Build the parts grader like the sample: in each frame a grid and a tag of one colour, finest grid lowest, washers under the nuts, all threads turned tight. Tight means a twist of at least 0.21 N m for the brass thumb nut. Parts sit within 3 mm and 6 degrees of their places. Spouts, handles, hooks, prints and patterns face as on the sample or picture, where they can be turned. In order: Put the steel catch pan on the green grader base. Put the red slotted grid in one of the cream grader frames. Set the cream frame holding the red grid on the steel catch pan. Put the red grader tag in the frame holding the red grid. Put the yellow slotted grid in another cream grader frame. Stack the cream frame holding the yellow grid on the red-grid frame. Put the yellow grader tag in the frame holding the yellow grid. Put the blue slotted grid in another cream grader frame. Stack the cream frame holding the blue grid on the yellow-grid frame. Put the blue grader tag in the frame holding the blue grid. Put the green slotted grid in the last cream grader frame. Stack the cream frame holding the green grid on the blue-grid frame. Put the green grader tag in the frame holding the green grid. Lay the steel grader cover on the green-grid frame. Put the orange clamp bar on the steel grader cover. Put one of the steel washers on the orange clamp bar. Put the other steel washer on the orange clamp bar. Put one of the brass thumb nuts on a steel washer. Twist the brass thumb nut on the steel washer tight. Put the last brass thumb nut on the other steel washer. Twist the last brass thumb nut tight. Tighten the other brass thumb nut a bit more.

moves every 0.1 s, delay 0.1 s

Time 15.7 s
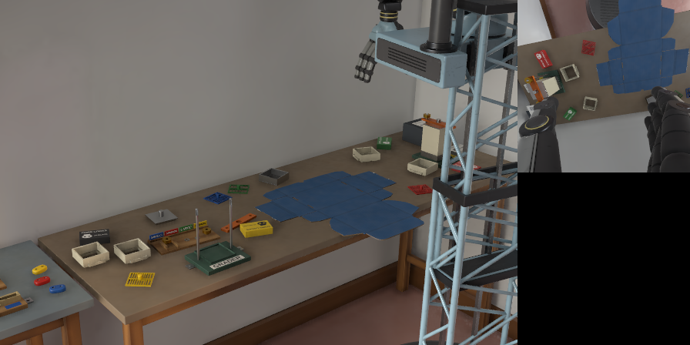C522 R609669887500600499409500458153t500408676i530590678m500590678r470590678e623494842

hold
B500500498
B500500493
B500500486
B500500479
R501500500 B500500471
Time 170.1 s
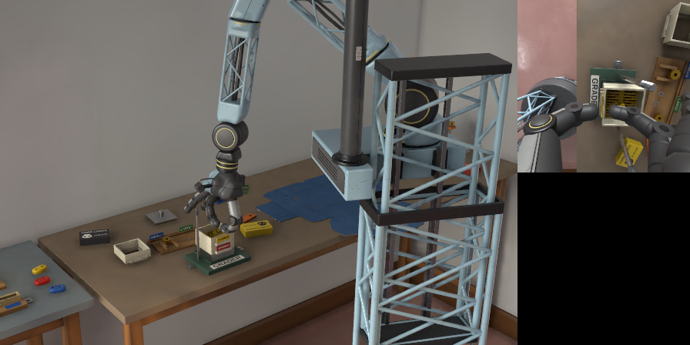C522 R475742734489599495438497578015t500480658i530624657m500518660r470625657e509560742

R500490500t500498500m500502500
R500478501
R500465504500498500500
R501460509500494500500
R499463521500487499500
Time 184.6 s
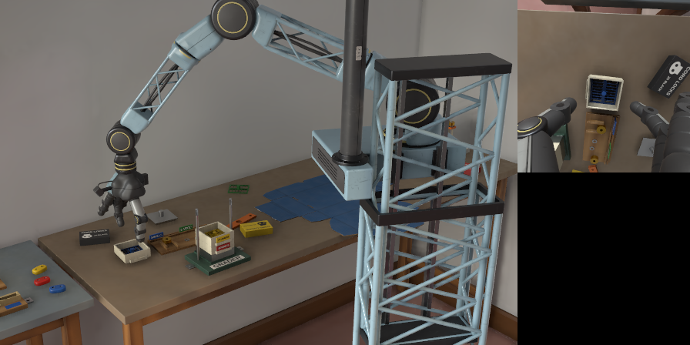C522 R409748745500600500442500581094t500440676i530623658m500557678r470623659e487592740

R500516500
R500508500
hold
hold
hold
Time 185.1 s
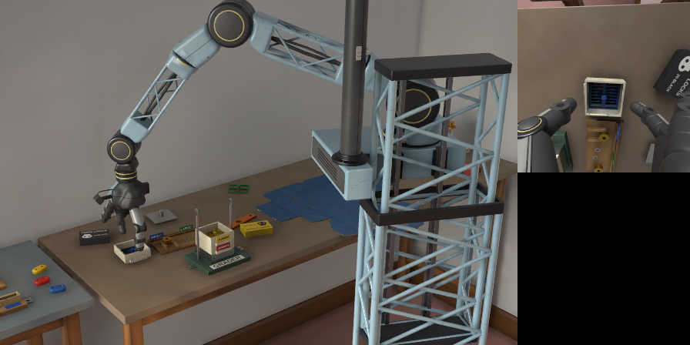C522 R409753745500600500445500583094t500440676i530623658m500557678r470623659e485597739

R501511502
R502520503501500501500
R502524502
R500518500
R501510500
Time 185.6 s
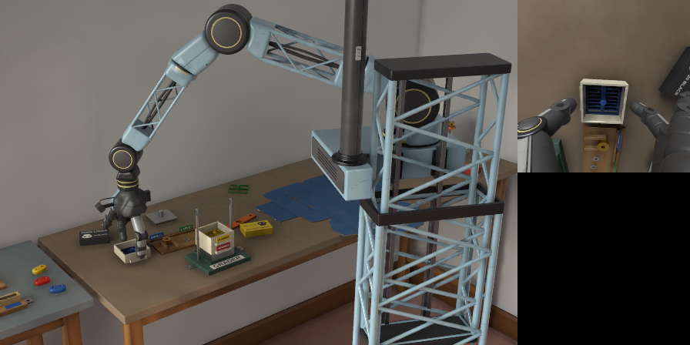C522 R409761746500600501445499583094t500440676i530623658m500557678r470623659e483601739

hold
hold
hold
Rt500509500m500487500
hold
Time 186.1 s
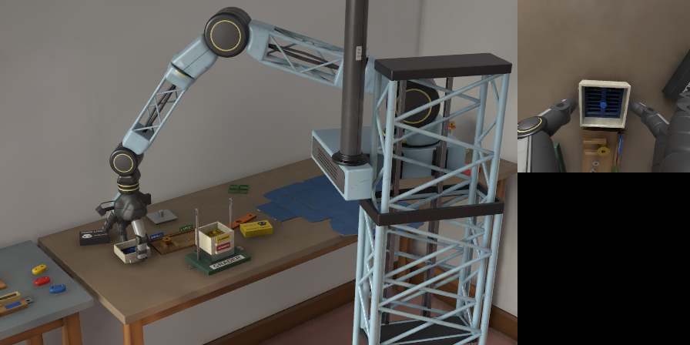C522 R409763746499600501445499583090t500442676i530623658m500555678r470623659e483603739

Rm500488500
Rt500504500m500491500
Rt500506500m500489500
Rt500509499m500488499
Rt500512499m500487498
Rt500514499m500486498
Rt500516499
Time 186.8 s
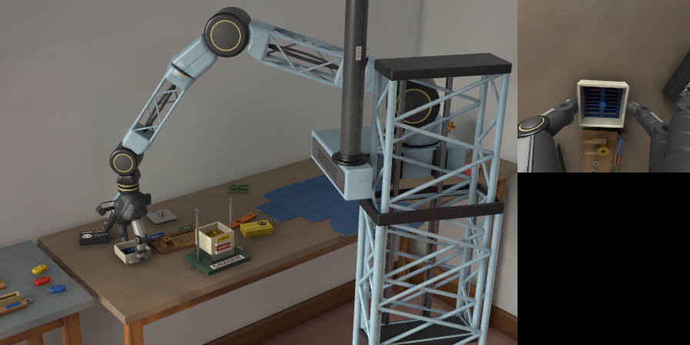C522 R409762746499600501445499583075t500447676i530623658m500545678r470623659e483603739

Rt500517499m500486498
hold
hold
R500489500
R501476500
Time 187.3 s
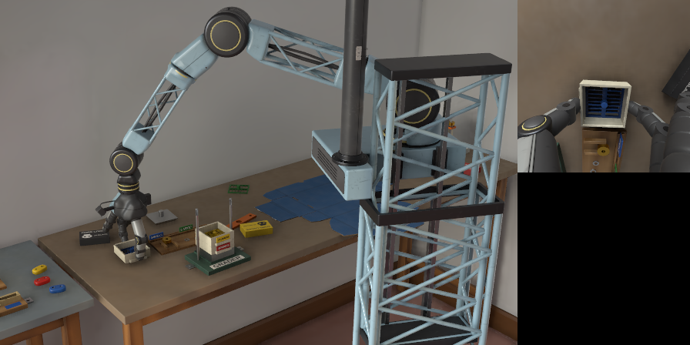C522 R409762746499600501445499583075t500451676i530623658m500549678r470623659e483603739

R504458500
R511447499
R522441499
R534442498500499499500
R544447498500498499500
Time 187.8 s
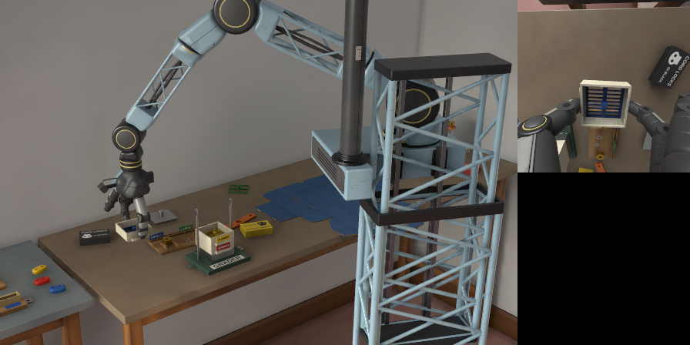C522 R413742746499600501445499583075t500451676i530623658m500549679r470623659e490585738

R549451497499498499500
R554456497499498499500
R556459497500497499500
R558462496500497498500
R558466496500498498500
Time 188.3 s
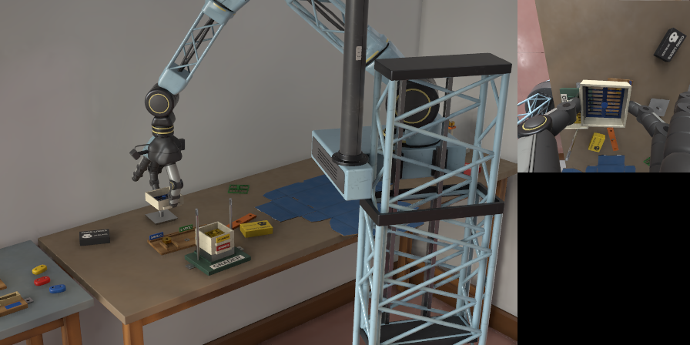C522 R438718745498600500442499581075t500451676i530623658m500549679r470623659e511557738

R558473497499498498500
R556483497499498498500
R545499497500498499500
R533516497500498499500
R518534499
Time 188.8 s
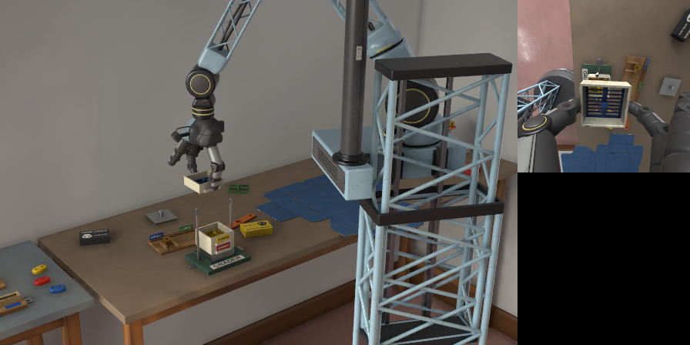C522 R466707743499600500439499579075t500451676i530623658m500549679r470623659e530540737

R507546500
R501552500
R500550500
R501539500500500500500
R500526500
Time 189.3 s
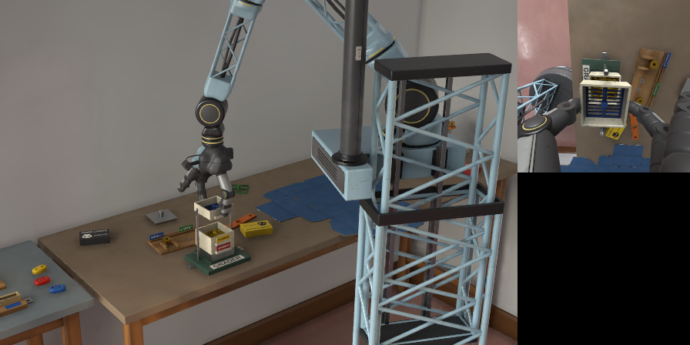C522 R470729743500600500438500578075t500451676i530623658m500549679r470623659e515552739

R500512500
hold
hold
R501505500
R501511500
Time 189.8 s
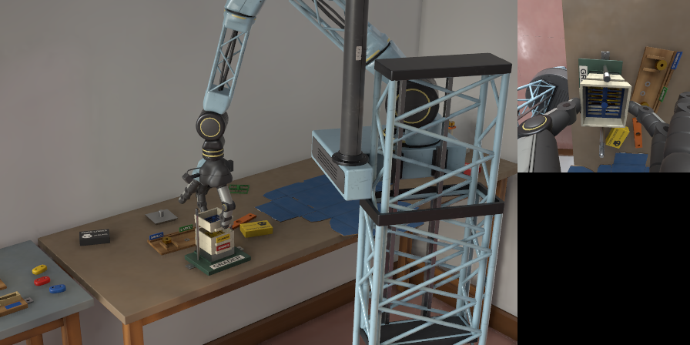C522 R470736743500600500438500578075t500451676i530623658m500549679r470623659e510557739

R501513501
R501509501
R501506500
R500504498
R500503498
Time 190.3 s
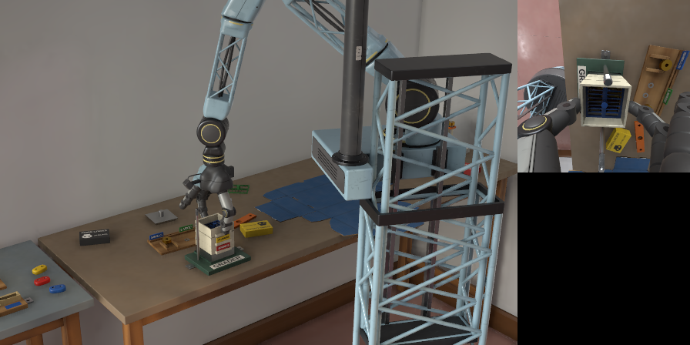C522 R471741743500600500438500578075t500451676i530623658m500549678r470623659e507561740

hold
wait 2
Rt500499500i500501499m500491500r500501499
Rt500501500i500501500m500499500r500501500
Rt500499500m500501500
Rr500501499
